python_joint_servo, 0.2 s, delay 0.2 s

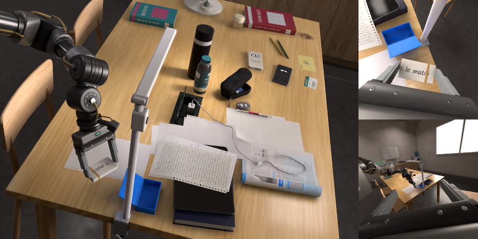R joints 57 34 -33 108 -55 26 -115, 504 -55 483, -7 100 -7, 99 8 11, 110. L joints -27 59 29 106 -68 -30 -89, 369 608 109, 43 9 -90, 21 -98 1, 89. Torso joints 786. Camera 1160 182 1072, -58 50 -64, 55 82 15
right.servo_j([1.003, 0.597, -0.569, 1.878, -0.961, 0.459, -2.007])
right.gripper.move(0.110)
left.servo_j([-0.468, 1.032, 0.510, 1.848, -1.182, -0.521, -1.550])
left.gripper.move(0.089)
torso.move(0.786)

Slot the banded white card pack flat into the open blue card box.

right.servo_j([1.004, 0.597, -0.569, 1.877, -0.961, 0.459, -2.006])
left.servo_j([-0.310, 1.088, 0.386, 1.697, -1.182, -0.622, -1.319])
left.gripper.move(0.083)
